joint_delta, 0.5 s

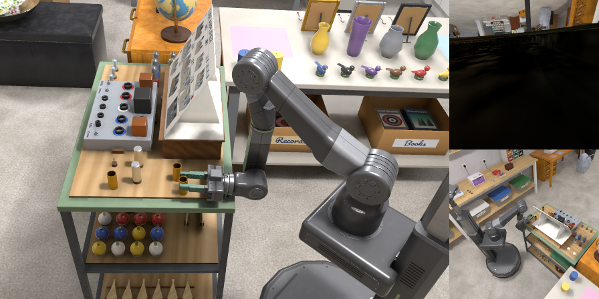R joints -14 69 109 150 92 1, 508 286 62, 71 70 7, -70 71 0, 40. Torso joints 429. Base. Camera -156 945 1068, 45 -58 -68, -74 -67 7

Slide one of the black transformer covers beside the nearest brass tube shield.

R529494536470525484500 B500500500
